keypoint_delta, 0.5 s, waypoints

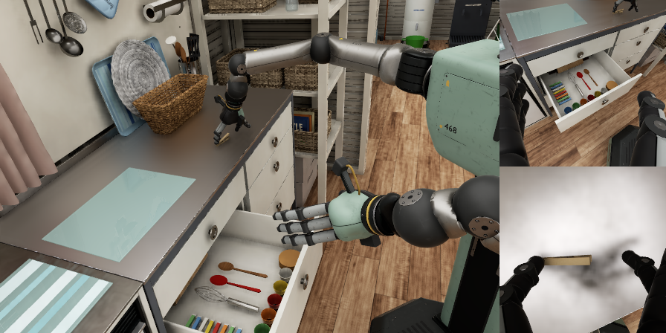R -148 679 1350, -27 91 33, 68 -6 73, 92, tips 0 -56 145, 23 97 134, 0 54 147, -23 97 134. L 82 458 568, -50 48 72, 83 0 56, 126, tips 0 76 145, 23 -74 147, 0 -74 147, -23 -74 147. Camera 1095, -5 52 85, 100 9 0

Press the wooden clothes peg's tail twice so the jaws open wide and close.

R500508500497501497503499503t500500499i500504496m500500499r500504496 L499500500
